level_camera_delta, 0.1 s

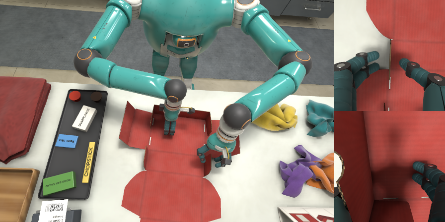R 63 725 302, 1 100 -3, -7 -3 -100, 80, tips 0 -49 145, 12 48 146, -12 49 147. L 206 672 131, -8 94 -34, -99 -4 12, 34, tips 0 26 145, 12 -25 146, -12 -25 147. Base. Camera 742, 6 90 43, 100 -7 0

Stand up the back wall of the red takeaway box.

R499507499502500500501t500500501i500500500m500504501 L500501499500500500494t500496500i500504500m500506500 B500500500
